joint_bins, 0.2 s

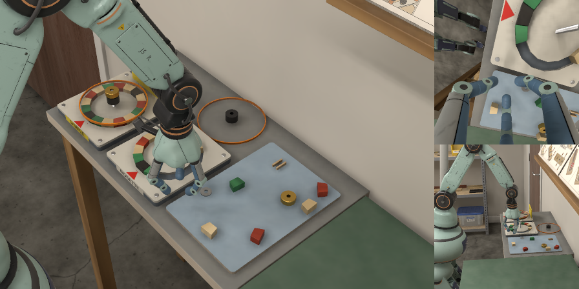R joints 3 19 125 3 30 4, 376 -18 61, -1 2 -100, 99 -17 -2, 34, tips 0 -25 147, 22 12 146, -22 12 146. Torso joints 289. Base. Camera -82 -757 1002, 43 58 -69, 80 -60 -1

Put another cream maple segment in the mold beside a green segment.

157 134 124 132 125 120 62 128 128 128 128 128 128 128 128 128 128 128 128 128
